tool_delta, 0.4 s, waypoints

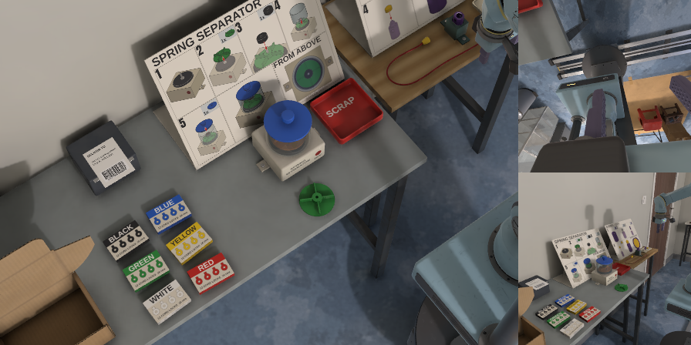R 400 1469 1004, 0 100 0, 82 0 57, 72. Camera 2521, -4 89 45, 100 4 0

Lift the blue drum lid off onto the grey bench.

R508482502500500500468
